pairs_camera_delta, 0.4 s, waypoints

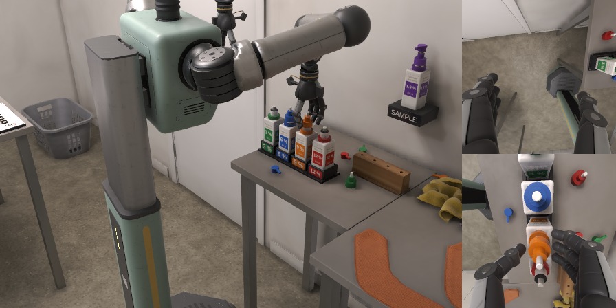R 251 -110 1621, 3 88 48, 75 -34 57, 44, tips 0 -31 145, 23 29 146, 0 30 147, -23 29 146. L -18 -400 1890, 3 88 48, 48 41 -78, 126, tips 0 76 145, 23 -74 147, 0 -74 147, -23 -74 147. Base. Camera 1720, -3 -87 -48

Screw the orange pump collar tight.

R: position x=+0 y=+0 z=-1 rotation rx=-0.4 ry=-20.8 rz=-11.5 grip=-1 thumb thumb_x=+0 thumb_y=+0 thumb_z=+0 index index_x=+0 index_y=+1 index_z=+0 middle middle_x=+0 middle_y=-1 middle_z=+0 ring ring_x=+0 ring_y=+1 ring_z=+0 | L: position x=+0 y=+0 z=+0 rotation rx=+0.1 ry=+0.0 rz=+0.0 | base forward=+0 left=+0 turn_left=+0.0
